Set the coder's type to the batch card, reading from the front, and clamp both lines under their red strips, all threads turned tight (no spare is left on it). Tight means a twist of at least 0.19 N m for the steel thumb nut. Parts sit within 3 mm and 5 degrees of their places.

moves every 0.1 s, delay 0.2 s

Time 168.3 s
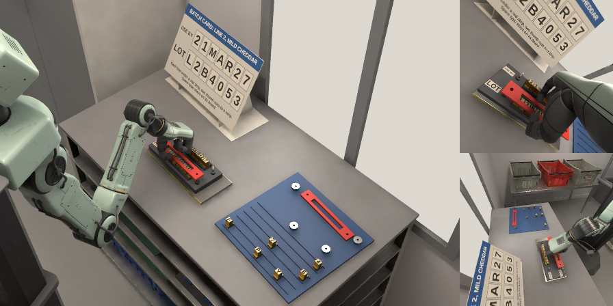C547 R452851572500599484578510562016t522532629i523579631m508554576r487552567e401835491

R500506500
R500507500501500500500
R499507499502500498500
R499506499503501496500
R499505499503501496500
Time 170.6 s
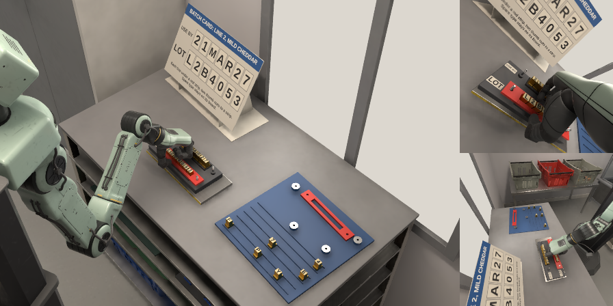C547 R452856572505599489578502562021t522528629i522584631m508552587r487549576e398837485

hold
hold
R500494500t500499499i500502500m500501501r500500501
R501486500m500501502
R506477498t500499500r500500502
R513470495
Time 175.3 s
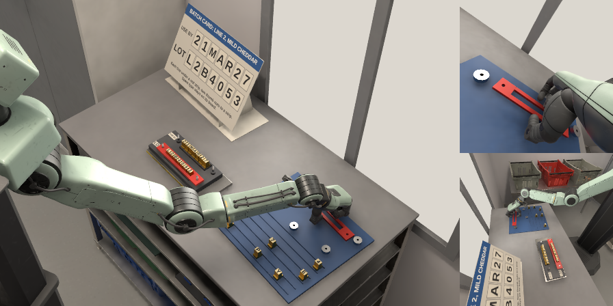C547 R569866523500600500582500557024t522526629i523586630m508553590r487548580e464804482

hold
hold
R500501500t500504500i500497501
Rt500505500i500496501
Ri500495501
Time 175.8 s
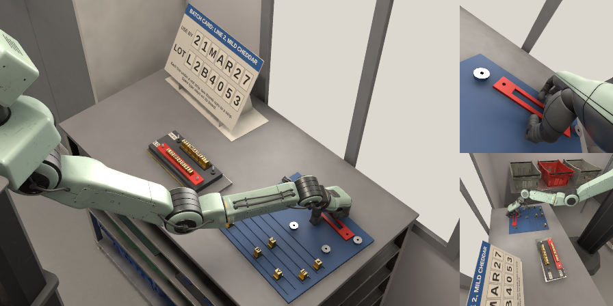C547 R569866523500600500582500557023t522527629i523586630m508553590r487548580e464804482

Rt500503500i501495500
Rt500497500i501495500
Rt500497500i500499500
Rt500500499i500498499m500500499r500500499
Rt500504498i500496498m500499496r500500496
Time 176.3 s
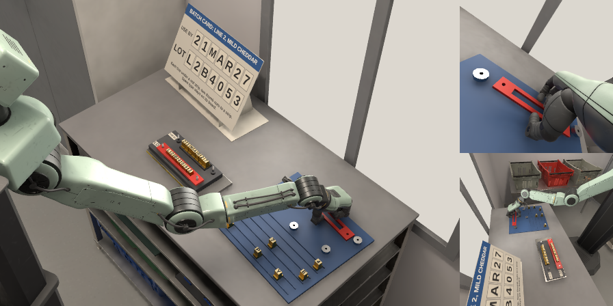C547 R569866524500600500582500557019t522529629i523581631m508553590r487548580e464804482

R499499499t500505498
R499495499t500505499i501495499m500500496r500500496
R500490500m500500496r500500497
R501484501i501495499m500500496r500500497
R499475501i501494499m500500496r500501497
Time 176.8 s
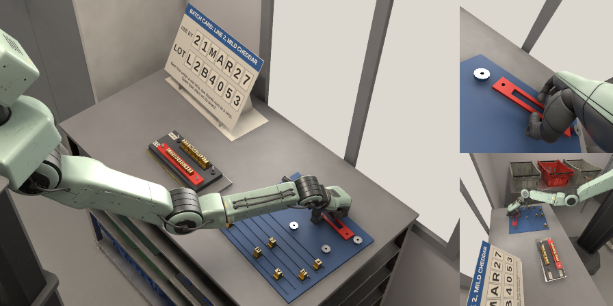C547 R569864523500600500582500557015t522531629i523579630m508552583r487548574e464805481

R497464502t500504498m500500496r500501497
R489460506m500500496r500501497
R478461511499499501500
R468468517m500501497r500501497
R461477522500499502500
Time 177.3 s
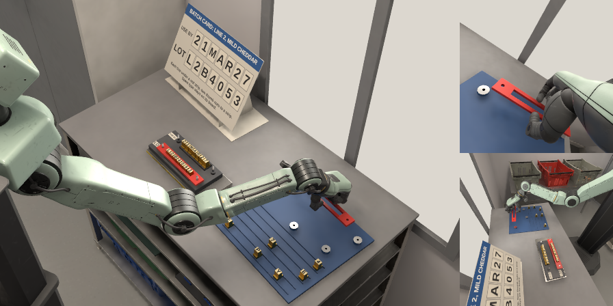C547 R564846526500600500582500558015t522532629i523579631m508552578r487550570e461807483

R456486524500499503500
R454492525499499503500m500501500r500501499
R454496525499499503500
R454499525500498503500
R453500525
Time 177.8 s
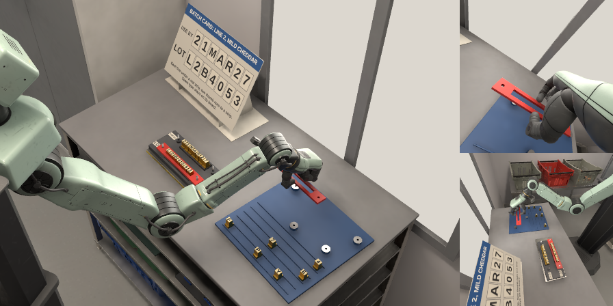C547 R541839539498600499581502559016t522532629i523579631m508554576r487551567e448817488

R453501525499499503500
R453501525499499503500
R454500525
R454500525500498502500
R453500525500498503500
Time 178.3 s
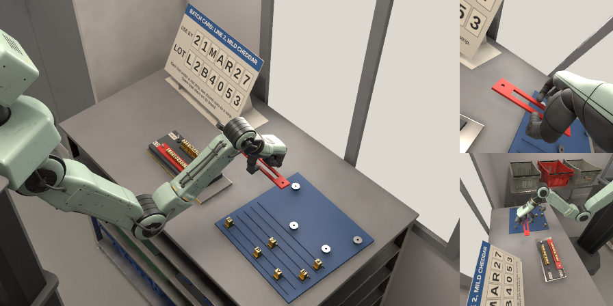C547 R513839554495600499580505560016t522532629i523579631m508554576r487551567e434824492

R454501525499499503500
R454501525499499502500
R454502524500498502500
R454503524500498502500
R456505523499499502500
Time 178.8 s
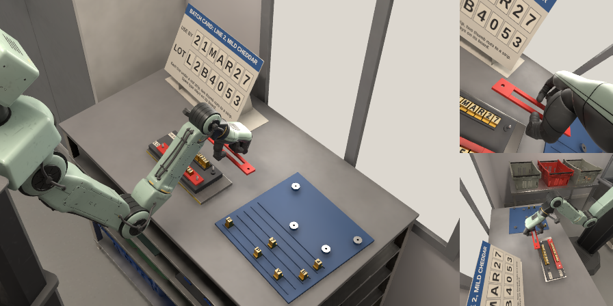C547 R487839567492600498578508562016t522532629i523579631m508554576r487551567e422828495

R458508523500499502500
R465511519500499502500
R474514513
R484514509
R492512504
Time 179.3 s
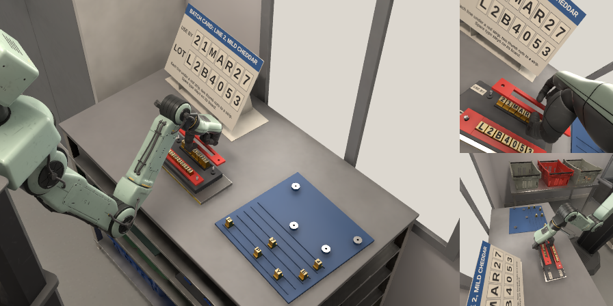C547 R469844577490599497577510563016t522532629i523579631m508554576r487551567e413831497

R498507501500500501500
R500503500
hold
hold
R500499500t501504499i501494497
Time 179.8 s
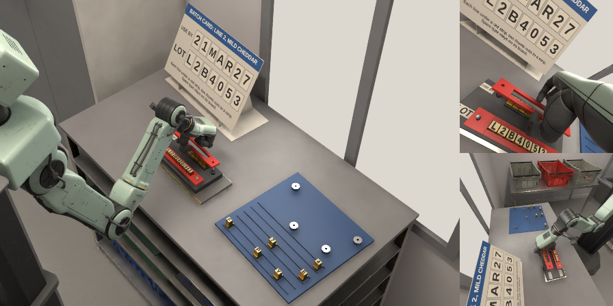C547 R467848578489599497577511563016t522532629i523579631m508554576r487551567e411831496

hold
hold
hold
R500504500
R500508499
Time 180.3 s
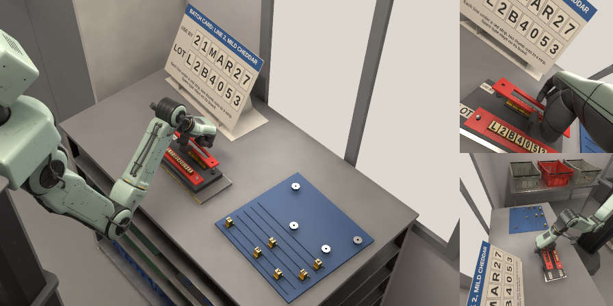C547 R467848578489599497577511563016t523532629i524579631m508554576r487551567e411831496

R500508499
R500505500
R500505500
R500505500
R500506500
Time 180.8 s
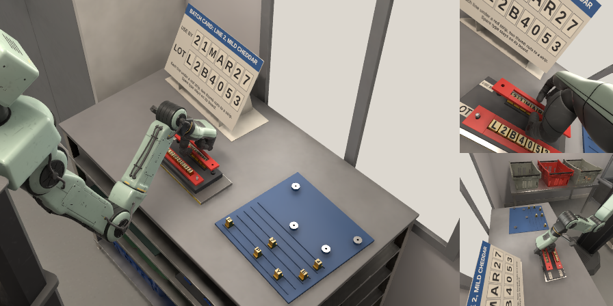C547 R467852578489599497577511563016t523532629i524579630m508554576r487551567e410832495

R500507500
R500508500498500504500
R501507501495500507500
R502506501494500507500
R501504501495500505500
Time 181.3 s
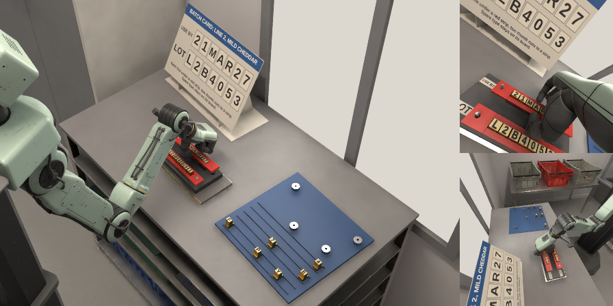C547 R467856578482598492576519563016t523531630i524579630m508554576r487551567e412831496

R500501501497500503500
hold
R500500500
hold
hold
Rt500502499i500497499
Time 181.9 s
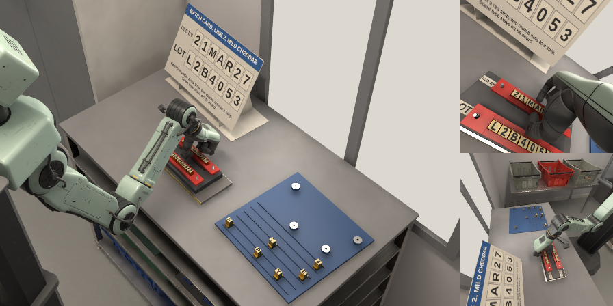C547 R467857578478597489575524562016t523531630i524579630m508554576r487551567e414830499

Rt500499500i500499500
Ri500501500
Rt500499500
Rt500499500i500502500
Rt500498500i500503500m500499502r500499502
Ri499504500m500499506r500498506
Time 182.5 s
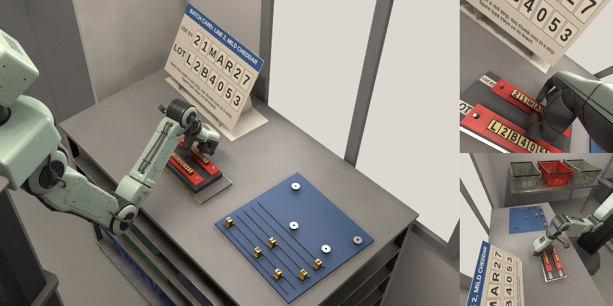C547 R467857578478597489575524562018t523530630i524580630m508554576r487551567e414830499

Rt499498499i499504500m500498509r500498509
Rt499499499m500499509r500498508
Rm500500506r500499506
Rm500501504
hold
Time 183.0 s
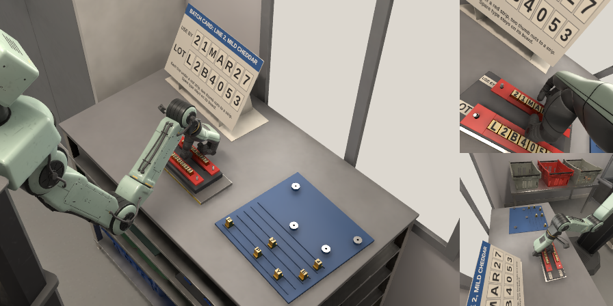C547 R467857578478597489575524562022t522528629i523585630m508552587r487548578e414830499

Rr500500501
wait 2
R500496500
R500490500
R500481500
R500476500
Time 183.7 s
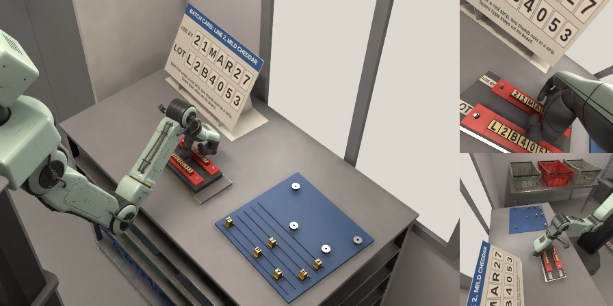C547 R467855578478597489575524562022t522528629i523585630m508553589r487548580e415829500

R502476498
R504482496
R505488495
R505494496
hold
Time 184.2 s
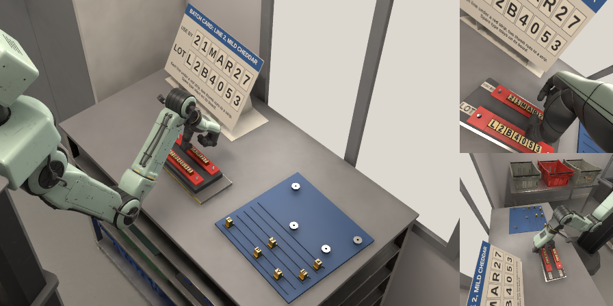C547 R469844577479597489575524562022t522528629i523585630m508553589r487548580e418827503

R501500499
hold
R500500500
hold
Rt501498504i499504506
Rt500488515i497516517
Rt502472519i497530518
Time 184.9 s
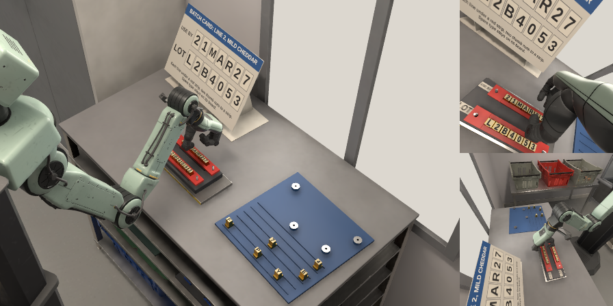C547 R469843576478597489575524562025t523526632i522588635m508553589r487548580e418827503

Rt499468513i499529510
Rt497475504i500521501
hold
Rt498494499
hold
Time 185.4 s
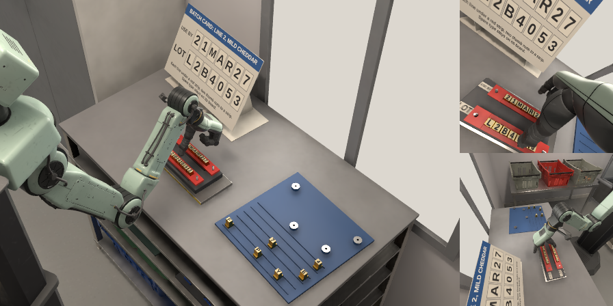C547 R469843576478597489575524562081t520488648i519624649m508553589r487548580e418827503

R500499500t499504501i500498501
R500495500t500509501i500495501
R501491500t500512501i500492501
R504492499i500491500
R509494497500500499500t500508500i500490500
R521496493501500498500i500490500
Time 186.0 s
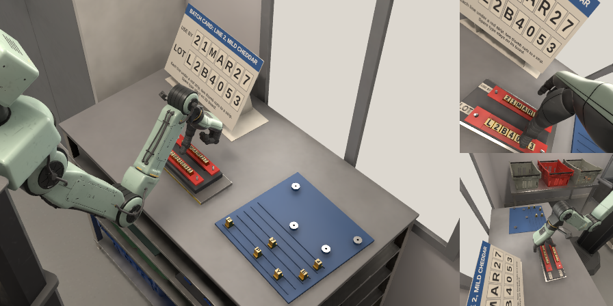C547 R471840576479597489575524562063t519501651i520613650m508553589r487548580e420826504

R533497489502500498500t500502498i500490500
R542498485502499497500t500505500i500490500
R547499484502499496500t500508500i500490500
R548499483502500495500t500510500i500489500
R548499483502500495500t500511500i500489500
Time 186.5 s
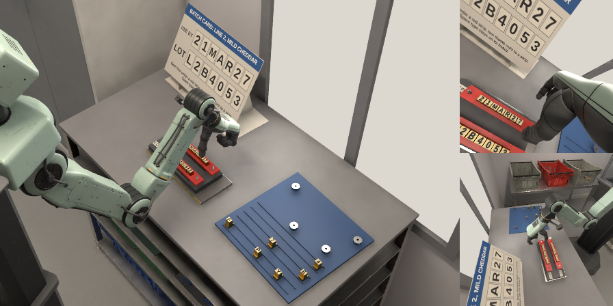C547 R489839570483598491575519563049t519508649i520598650m508553589r487548580e427824501

R549500483502500496500t500511500i500489500
R549500483503500496500t500510500i500495500
R549501484503500495500t500510500i500495500
R549501484502500495500t500499500i500498500
R548503484502500495500t501502499i501493499m500499499r500500499
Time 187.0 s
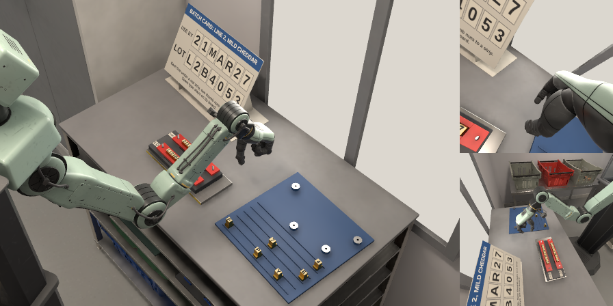C547 R519839560491600495576510564024t519525649i520584650m508553589r487548580e439819497

R547506484503500495500t500501500i500499500m499500500r500501500
R544511485503500495500t500505500
R540515486502500495500t500504500m500500501r500500501
R529518490502500496500t500502500i500498500
R518520494t500505499i501494499m500500498r500500498
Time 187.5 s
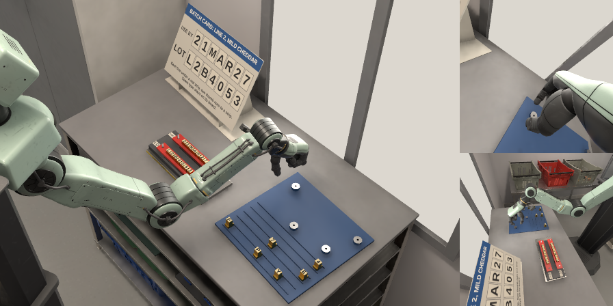C547 R543845551498600499576502565020t520528648i520583650m508553589r487549580e450813493

R509516498t500499500i499500500m500500501r500500499
R503510499t500501500i500503500m500500501r500500501
R500505500r500500501
Ri500501500
R500500501500500499500
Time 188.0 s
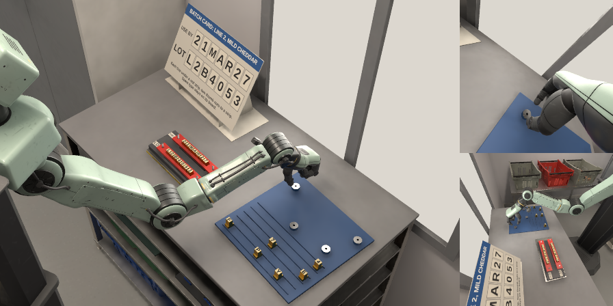C547 R547851550499600500576501565019t520530648i520583650m508552590r487549580e451813492

hold
hold
hold
R499506500
R500512500
R500517500
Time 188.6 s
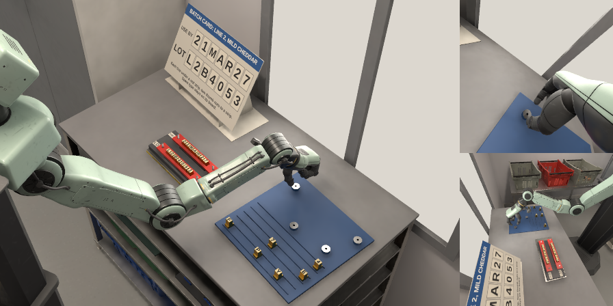C547 R547851550500600500576500565018t520530648i520583650m508552590r487549580e451813492

R500518500
R499516499
R500510500
R500505500
hold
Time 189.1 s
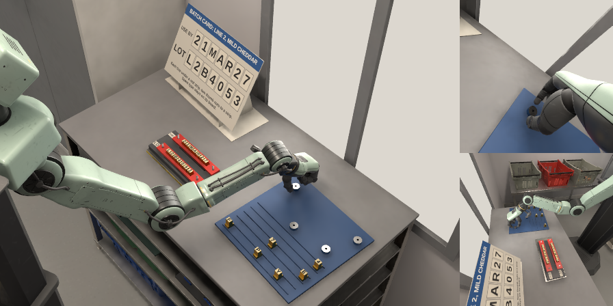C547 R547861550500600500576500565018t520530648i520583650m508552590r487549580e450814491

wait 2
Rt500502500i500497500
Rt500504500i500496500
Ri500496500
Rt499503500i500496500
Rt500503500i501496500
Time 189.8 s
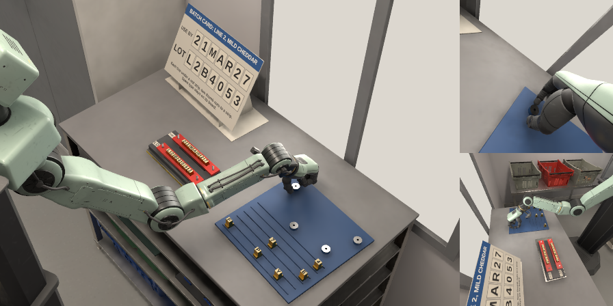C547 R547861550500600500576500565014t520533648i520579650m508552590r487549580e450815491

Rt500503500i501496500
Rt500499500i500499500
Rt500503499i500496499m500500499r500500499
Rt501508498i501492498m500499496r500500496
Rt501510498i501491498
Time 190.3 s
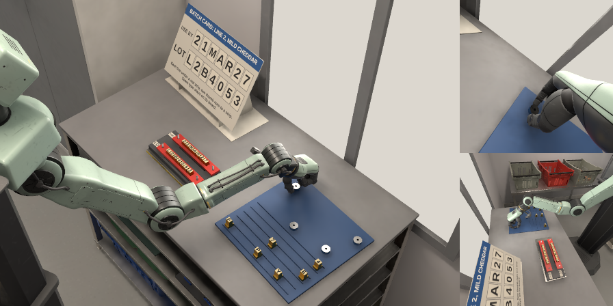C547 R547861550500600500576500565012t519534649i521577650m508552590r487549580e450815491

R500496500m500500496r500500496
R500490500t501510498i501490497m500500496r500500497
R498479501m500500496r500500497
R495467501m500500496r500501497
R486461504
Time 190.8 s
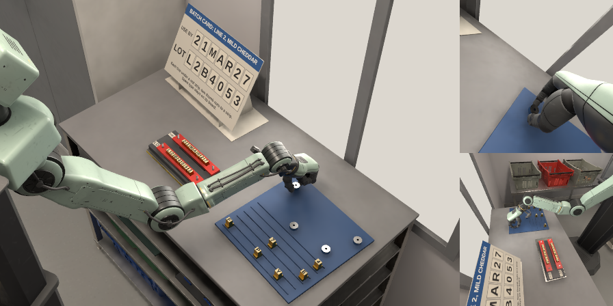C547 R547858550500600500576500565009t520535648i521575650m508552583r487549574e450814491

R473464509i501491498m500500496r500501497
R461472513
R453481516m500501497r500501497
R448490517
R447496517
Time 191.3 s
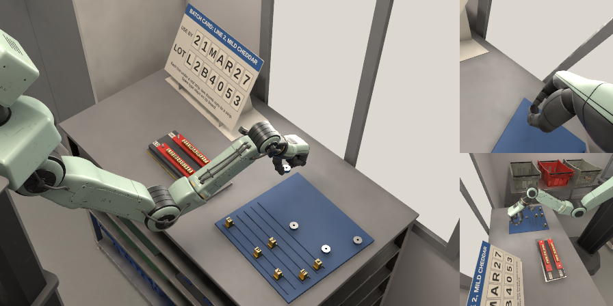C547 R534840554501600500576499564009t520535648i521575650m508552578r487550569e443819494

R447498518m500501499r500501499
R447500518
R447501518
R446501518
R446501517
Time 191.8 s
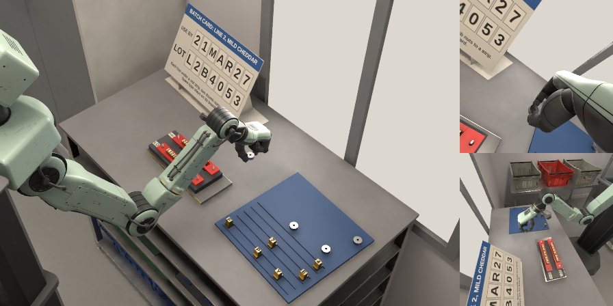C547 R505838564501600500577499564010t520535648i521575650m508554576r487552567e426827495

R447501517
R447500517
R447500518
R448501518
R448502517
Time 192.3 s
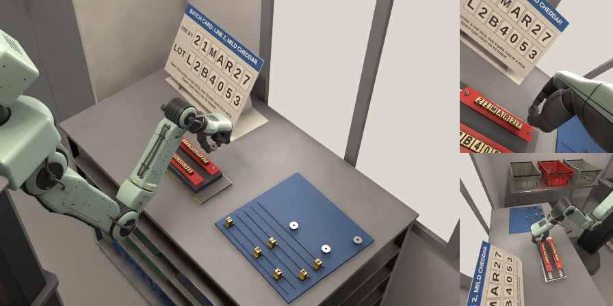C547 R473838575501600500576499564010t520535648i521575650m508554576r487552567e412831496

R449503516
R451505516
R457507514
R466509511
R477510507
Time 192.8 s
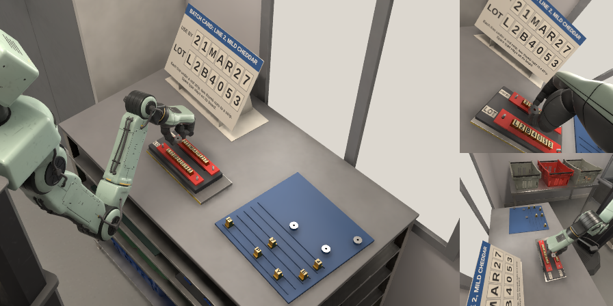C547 R448840583501600500576499564010t520535648i521575650m508554576r487552567e401833496

R488509504
R495506502
hold
hold
hold
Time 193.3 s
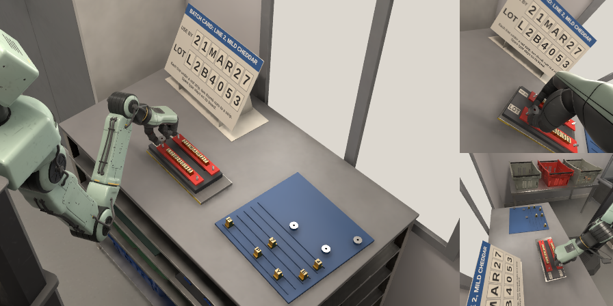C547 R439844586500600500576500565010t520535648i521575650m508554576r487552567e398834495

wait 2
R501503500
R501505500
R501505500
R500505500
R500506500
